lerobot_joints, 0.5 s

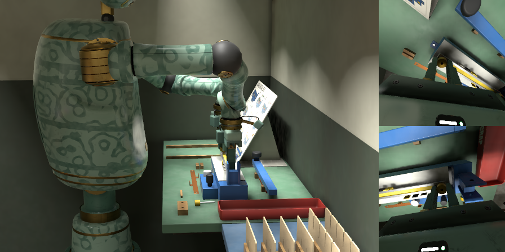R joints 99 5 -121 92 -105 69 -116, 410 2 922, -1 0 -100, 5 -100 0, 22. L joints 51 49 -62 111 100 -115 114, 411 239 923, 0 1 -100, 36 -93 -1, 23. Torso joints 391. Base. Camera 209 -1718 1425, 4 98 -21, 100 -5 -1
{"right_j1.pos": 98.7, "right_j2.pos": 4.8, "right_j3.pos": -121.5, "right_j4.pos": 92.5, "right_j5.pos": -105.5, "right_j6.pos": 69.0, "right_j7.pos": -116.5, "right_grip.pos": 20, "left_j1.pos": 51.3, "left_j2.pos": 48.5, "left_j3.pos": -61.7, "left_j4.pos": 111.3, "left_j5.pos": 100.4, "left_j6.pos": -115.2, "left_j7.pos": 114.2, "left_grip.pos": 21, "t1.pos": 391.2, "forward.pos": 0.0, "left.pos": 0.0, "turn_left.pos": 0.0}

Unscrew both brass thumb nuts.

{"right_j1.pos": 100.2, "right_j2.pos": 3.8, "right_j3.pos": -123.4, "right_j4.pos": 92.4, "right_j5.pos": -102.9, "right_j6.pos": 67.0, "right_j7.pos": -147.0, "right_grip.pos": 32, "left_j1.pos": 53.6, "left_j2.pos": 49.1, "left_j3.pos": -64.5, "left_j4.pos": 111.1, "left_j5.pos": 100.7, "left_j6.pos": -113.2, "left_j7.pos": 144.9, "left_grip.pos": 32, "t1.pos": 391.2, "forward.pos": -0.1, "left.pos": 0.1, "turn_left.pos": 0.0}
